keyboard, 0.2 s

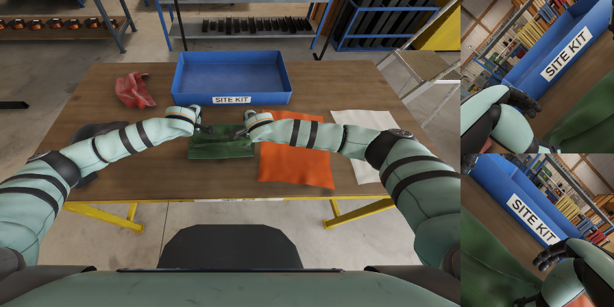R 63 531 440, -6 98 20, 0 -20 98, 52, tips 12 7 104, 17 71 106, 4 72 105. L -116 504 439, 3 98 21, 1 21 -98, 51, tips 13 -8 105, 18 -71 106, 3 -71 105. Base. Head 0 55. Camera 556, 0 86 52, 100 0 0

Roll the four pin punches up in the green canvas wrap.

R> f1 w4
